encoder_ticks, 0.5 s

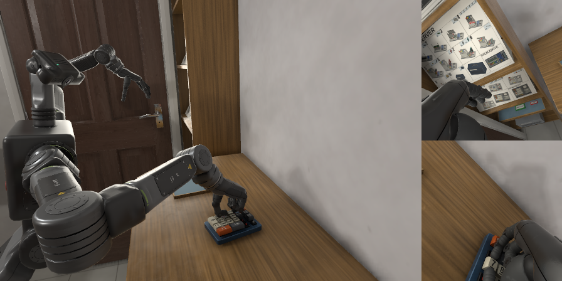R joints 127 86 -116 117 69 -61 41, 470 -406 25, 0 0 -100, 100 -8 0, 7, tips 18 32 106, 18 61 108, 7 45 62, -10 42 56, -22 42 51. L joints 5 128 43 110 115 -77 42, 406 273 310, 0 0 -100, -100 0 0, 96, tips 15 12 123, 21 -106 124, 4 -106 125, -13 -107 122, -28 -104 102. Torso joints 191. Base. Camera 118 -959 451, 46 84 -29, 87 -49 -5
3491,3026,728,3379,2838,1349,2516,7,18,32,106,18,61,108,7,45,62,-10,42,56,-22,42,51,2107,3499,2534,3294,3358,1168,2529,96,15,12,123,21,-106,124,4,-106,125,-13,-107,122,-28,-104,102,191,0,0,2048

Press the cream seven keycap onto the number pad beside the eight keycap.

3499,3030,740,3382,2849,1333,2508,12,18,29,106,17,64,108,7,45,62,-11,42,57,-21,42,50,2107,3499,2534,3294,3358,1168,2529,96,15,12,123,21,-106,124,4,-106,125,-13,-107,122,-28,-104,102,191,0,0,2048
